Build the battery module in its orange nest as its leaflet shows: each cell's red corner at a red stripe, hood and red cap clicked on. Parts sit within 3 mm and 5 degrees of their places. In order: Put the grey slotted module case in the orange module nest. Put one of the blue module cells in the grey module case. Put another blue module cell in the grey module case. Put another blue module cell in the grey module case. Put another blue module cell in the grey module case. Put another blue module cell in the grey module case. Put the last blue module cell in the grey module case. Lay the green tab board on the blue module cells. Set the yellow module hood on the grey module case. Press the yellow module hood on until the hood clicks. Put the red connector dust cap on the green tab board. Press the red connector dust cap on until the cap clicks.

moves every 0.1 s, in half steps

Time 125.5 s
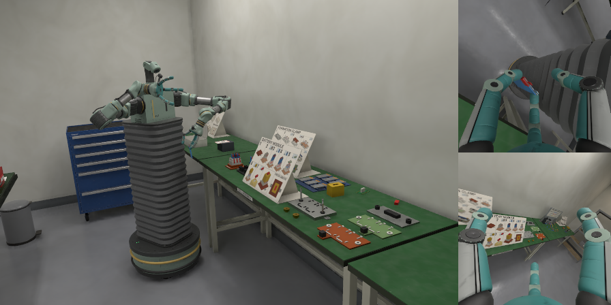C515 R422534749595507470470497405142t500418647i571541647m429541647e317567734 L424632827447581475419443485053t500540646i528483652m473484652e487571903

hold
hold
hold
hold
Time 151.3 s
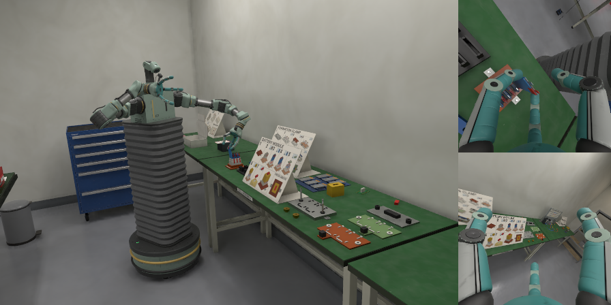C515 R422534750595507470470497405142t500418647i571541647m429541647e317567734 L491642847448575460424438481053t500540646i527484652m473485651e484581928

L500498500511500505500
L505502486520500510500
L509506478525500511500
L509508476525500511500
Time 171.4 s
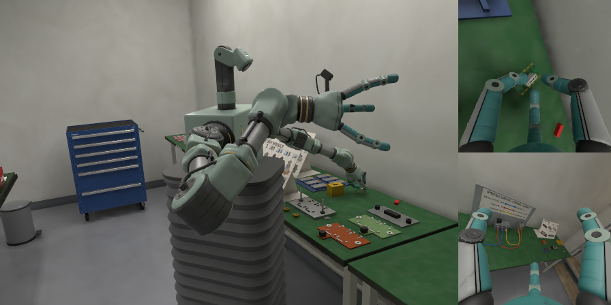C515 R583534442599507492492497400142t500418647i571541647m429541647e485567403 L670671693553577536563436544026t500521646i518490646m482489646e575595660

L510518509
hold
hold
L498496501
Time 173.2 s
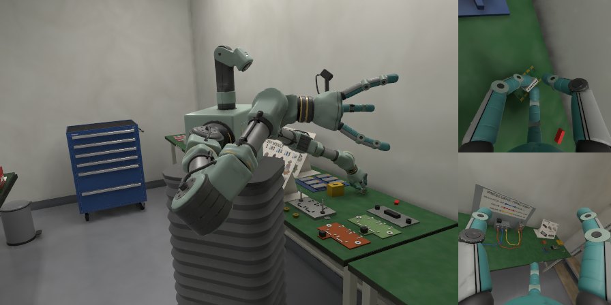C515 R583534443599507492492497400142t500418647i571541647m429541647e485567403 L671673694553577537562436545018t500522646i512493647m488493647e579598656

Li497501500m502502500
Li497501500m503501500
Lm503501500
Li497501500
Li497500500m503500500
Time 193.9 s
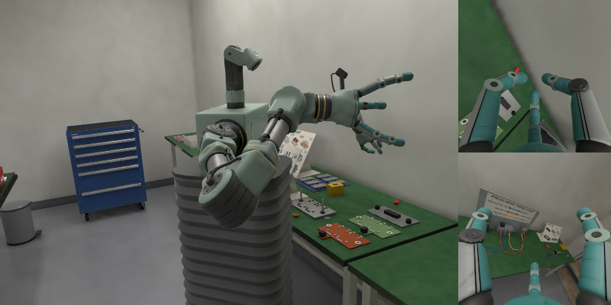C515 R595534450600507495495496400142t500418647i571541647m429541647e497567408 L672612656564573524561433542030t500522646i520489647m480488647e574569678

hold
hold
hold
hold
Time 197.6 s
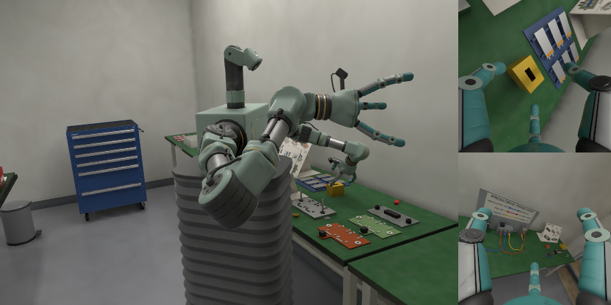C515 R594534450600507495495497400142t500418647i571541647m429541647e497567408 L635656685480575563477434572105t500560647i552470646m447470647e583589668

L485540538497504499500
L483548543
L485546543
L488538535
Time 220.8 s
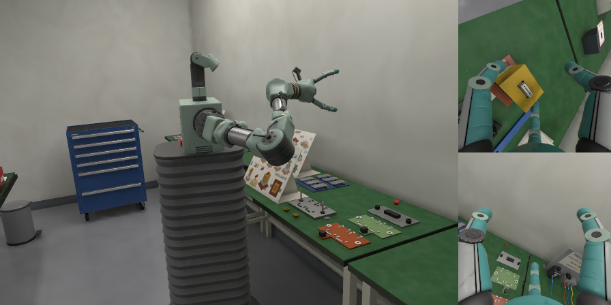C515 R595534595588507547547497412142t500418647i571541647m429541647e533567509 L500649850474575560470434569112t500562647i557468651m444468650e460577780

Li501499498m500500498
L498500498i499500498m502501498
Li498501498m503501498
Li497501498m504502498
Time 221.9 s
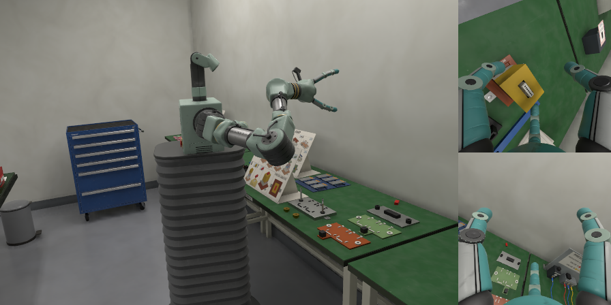C515 R595534595588507547547496412142t500418647i571541647m429541647e533567509 L500649850474576560470435569107t500562647i553470647m447470647e461577780

L505438495500502500500
L516426490498506500500
L542420480494514497500
L566420468490524496500
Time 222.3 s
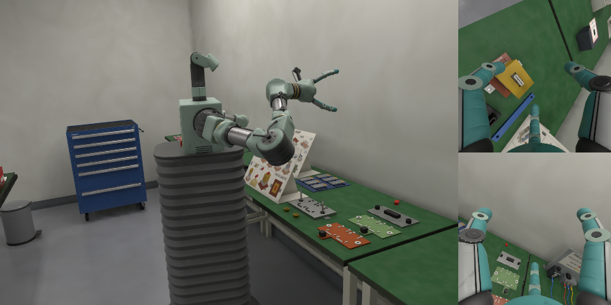C515 R595534595588507547547496412142t500418647i571541647m429541647e533567509 L504638848477577560473436572107t500562647i553470647m447470647e459571780

L582420456488530496500
L585418449488534496500
L578416444490536496500
L568414440491536494500
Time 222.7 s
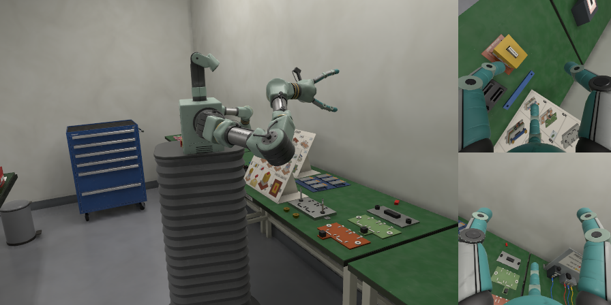C515 R595534595588507547547497412142t500418647i571541647m429541647e533567509 L517627841488581558484441579107t500562647i553470647m447470647e459568781

L554418442493534495500
L543424446495530495500
L529440456495522495500
L520456467496516497500
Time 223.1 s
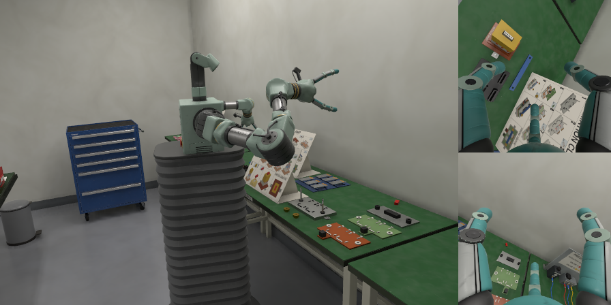C515 R595534595588507547547497412142t500418647i571541647m429541647e533567509 L526614832501583556497444583107t500562647i553470647m447470647e457563781

L509474479498510498500
hold
hold
L498496498
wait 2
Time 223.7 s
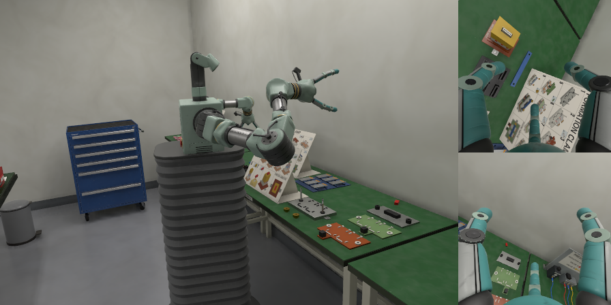C515 R595534595588507547547497412142t500418647i571541647m429541647e533567509 L527612830504583555500444583107t500562647i553470647m447470647e456562781

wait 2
B503496496
B508488488
B515479480
B520471472
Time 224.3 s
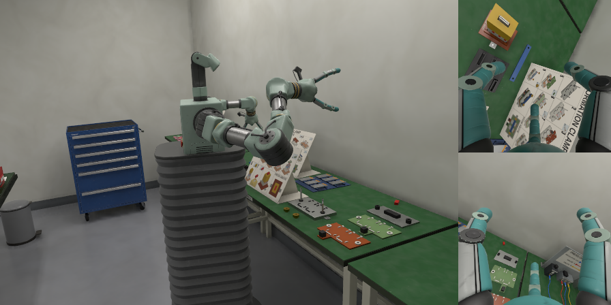C515 R596533588590507544544496410142t500418647i571541647m429541647e532567502 L536612825506583555502445583107t500562647i553470647m447470647e465562777

B525463464
B529456457
B533451452
B535447449
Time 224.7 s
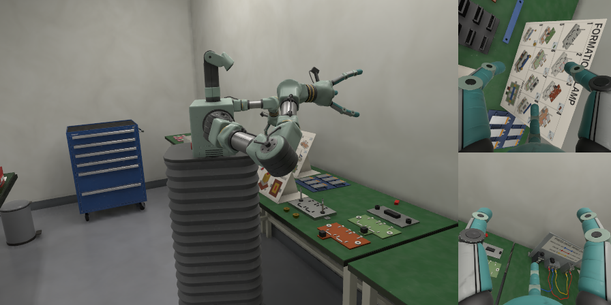C515 R605534554594507533533497406142t500418647i571541647m429541647e530567478 L574612797512583554513445582107t500562647i553470647m447470647e497562759

B537444446
B538442444
B538442444
B536444446
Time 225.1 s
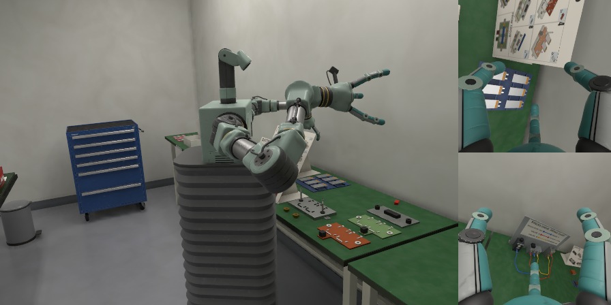C515 R609534510598507517517497402142t500418647i571541647m429541647e523567447 L618612754521583552526445579107t500562647i553470647m447470647e535562730

B535447449
B532451453
B529456458
B525463464
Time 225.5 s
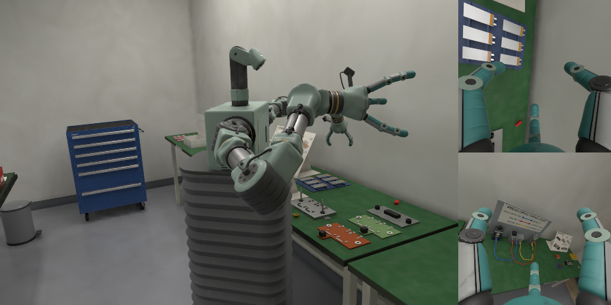C515 R606534470600507503503497400142t500418647i571541647m429541647e512567421 L650611711528583548537444575107t500562647i553470647m447470647e564562699

B520471471
B514480479
B508488488
hold
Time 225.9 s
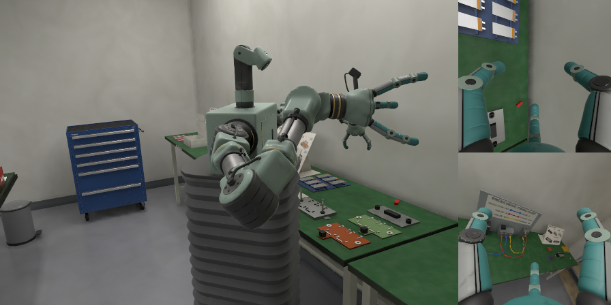C515 R603535452600507497497497400142t500418647i571541647m429541647e506567410 L662611690531583547541444572107t500562647i553470647m447470647e576561684

hold
hold
hold
hold
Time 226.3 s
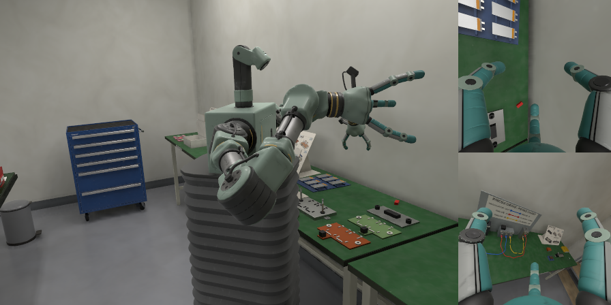C515 R602534454600507496497496400142t500418647i571541647m429541647e506567410 L662612692531583546541445572107t500562647i553470647m447470647e576562684

L500494494500500500500
L498494494
hold
hold
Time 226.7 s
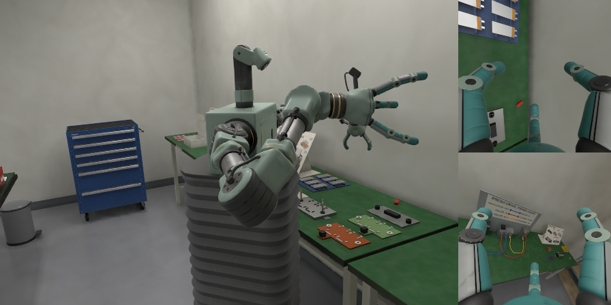C515 R603534453600507496497497400142t500418647i571541647m429541647e506567410 L662612690531583546542445572107t500562647i553470647m447470647e576562684

hold
hold
hold
hold
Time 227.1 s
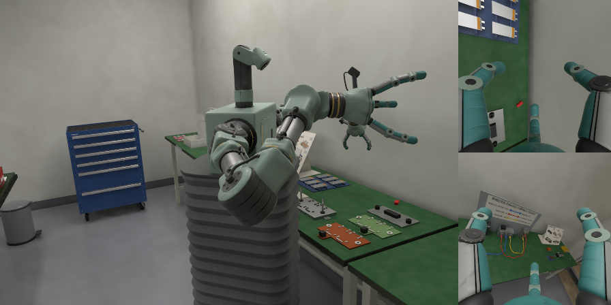C515 R603534453600507496497496400142t500418647i571541647m429541647e506567410 L662612691531583546542445572107t500562647i553470647m447470647e576562684

L501506487502502499500t500495500i494503500m506503500
L510520475502504499500t500490500i490505500m511506500
L518540457504506499500t500490500i490506500
L525554443506508498500t500492500i490506500m510506500
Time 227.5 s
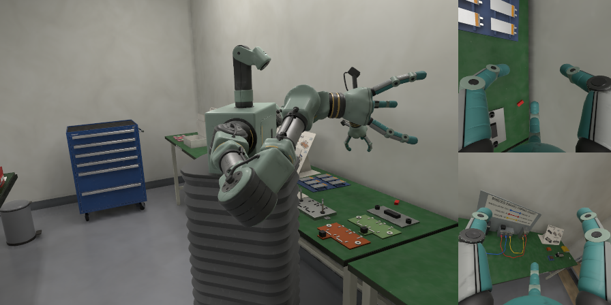C515 R603534453600507496497497400142t500418647i571541647m429541647e506567410 L663614688532583546542444571092t500555647i547473647m454473647e578565683

L533568430506508498500t500495500i490506500m510506500
L538578421507508497500t500495500i490506500m510506500
L543586417506508498500t500493500i489506500m510506500
L546588418506508498500t500488500i489506500m510506500
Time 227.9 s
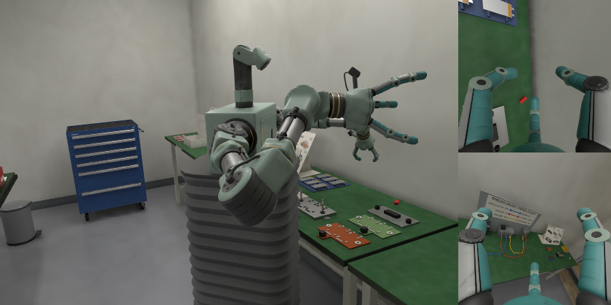C515 R603534453600507496497497400142t500418647i571541647m429541647e506567410 L670627676535581548545441567067t500546647i534481647m467481647e585577677

L547590420505508496500t500488500i489506500m511506500
L547592422505508496500t500488500i494503500m506503500
L548592424505506496500t500488500i495503500m505503500
L551592425506506498500t500496499i495503498m505503498
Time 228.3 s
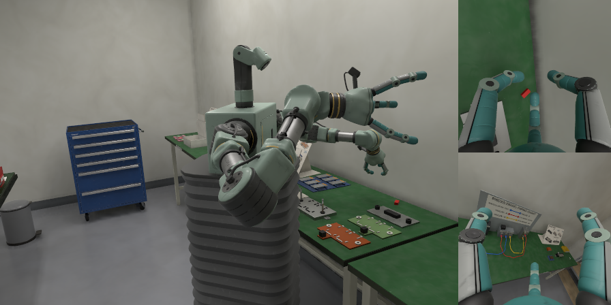C515 R603534453600507496497497400142t500418647i571541647m429541647e506567410 L679643663538579548547439564042t500531647i524486647m476486647e593591666

L551592425506506498500t500488495i481511492m519511492
L549590428506506498500t500497499i497502499m503501499
L546584435506506498500t500487496i487507494m512507494
L539572445t500503503i508495504m491495504
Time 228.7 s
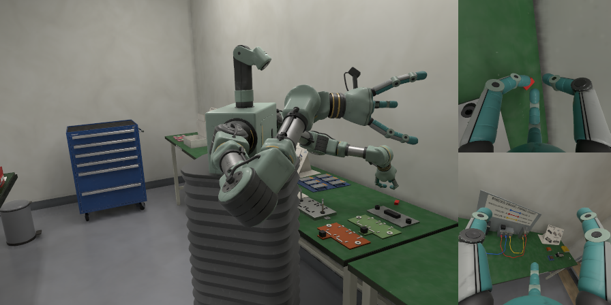C515 R603534453600507496497497400142t500418647i571541647m429541647e506567410 L687656653539578549548437561022t500523644i514492643m486492643e600602651

L531556458503504497500t500503502
L520538469501504497500
L511522483
L503508492
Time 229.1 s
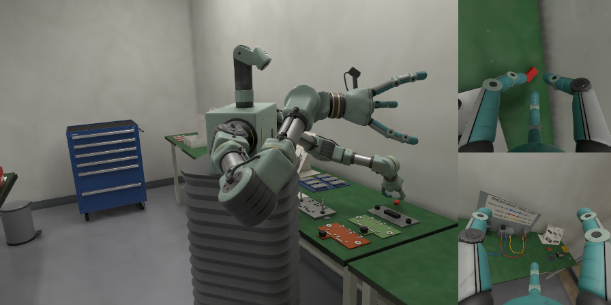C515 R603534453600507496497497400142t500418647i571541647m429541647e506567410 L692666646541577550549436559032t500525646i520488646m479488646e604606643

hold
hold
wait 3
L499498503
hold
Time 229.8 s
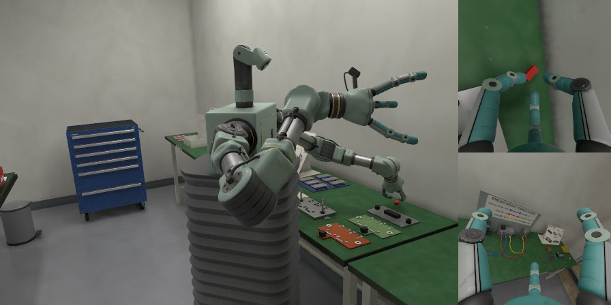C515 R603534453600507496497497400142t500418647i571541647m429541647e506567410 L692667645542576549549436558034t500525646i521488647m478488646e604606642

hold
hold
L501502504500494500500
L506510510500490500500
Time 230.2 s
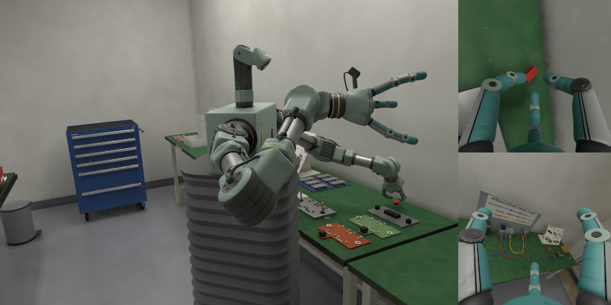C515 R603534453600507496497497400142t500418647i571541647m429541647e506567410 L693667646541576550548436559034t500525646i521488647m478488646e604606642

L513524518500488500500
L517536523
L519538527500496500500
L516532524
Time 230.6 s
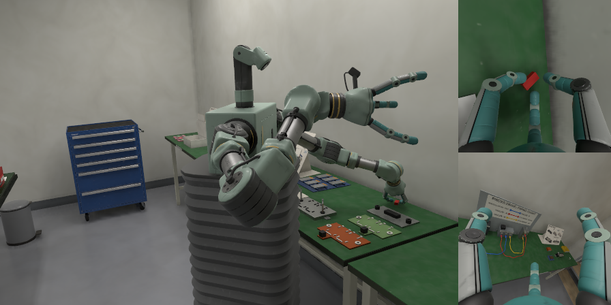C515 R603534453600507496497497400142t500418647i571541647m429541647e506567410 L696674649538577552546436561034t500525646i521488647m478488646e607606635

L508518516
L501508508
L497500503
hold
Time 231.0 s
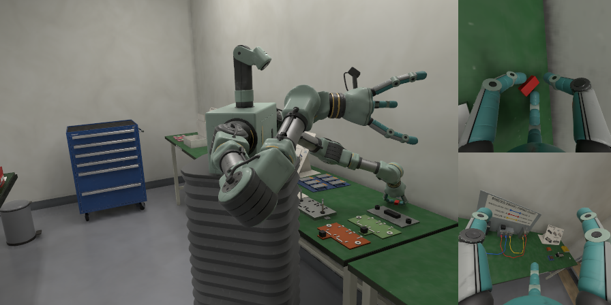C515 R603534453600507496497497400142t500418647i571541647m429541647e506567410 L697675651538577552546436561034t500525646i521488647m478488646e609606632

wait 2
Li497502501m503501501
Li498502501
hold
Lm503501501
hold
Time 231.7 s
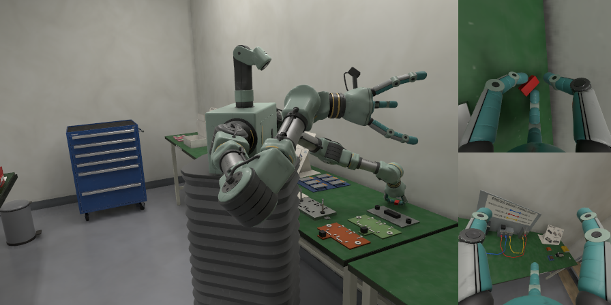C515 R603534453600507496497497400142t500418647i571541647m429541647e506567410 L697676651538577552546436561030t500525646i519489648m481489648e609606632

Lm503501501
hold
Lm503501500
Lm503501500
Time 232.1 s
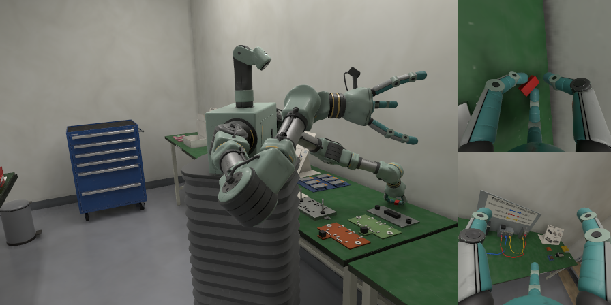C515 R603534453600507496497497400142t500418647i571541647m429541647e506567410 L697676651538577552546436561028t500525646i519489648m484490648e609606632

Lm503501500
Lm503502500
Lm503502500
Lm503502500
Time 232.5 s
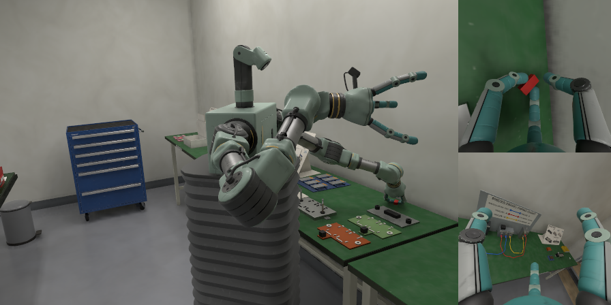C515 R603534453600507496497497400142t500418647i571541647m429541647e506567410 L697676651538577552546436561026t500525646i519490648m486492648e609606632

Lm504503499
Lm505503498
L497488499i499500500m506503498
L497472499m506503497
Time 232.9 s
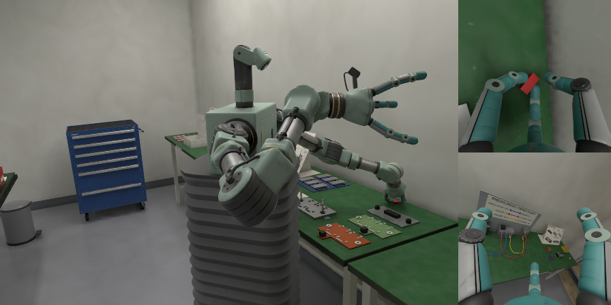C515 R603534453600507496497497400142t500418647i571541647m429541647e506567410 L697675651538577552546436561023t500525646i520490648m490495648e609606632

L496450495500502500500m507502497
L494428485500508500500m507501497
L494412468500518500500m507500497
L491400450500528500500
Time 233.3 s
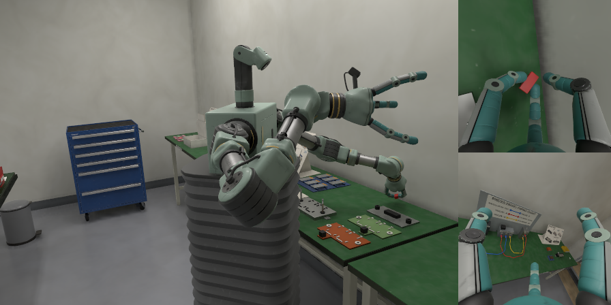C515 R603534453600507496497497400142t500418647i571541647m429541647e506567410 L697666648540577550548436559022t500525646i522489649m493497646e607604639

L489392438500536500500
L485386433500542500500
L481384434500544500500
L476384438500544500500
